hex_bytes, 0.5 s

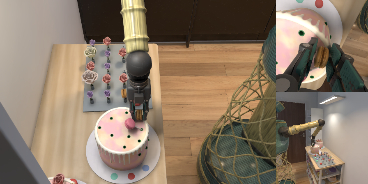R 3 985 638, 1 98 -18, 100 -1 1, 28. Camera 1169, 0 80 60, 100 0 0

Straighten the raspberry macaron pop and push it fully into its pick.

7EF806780800800800BEC
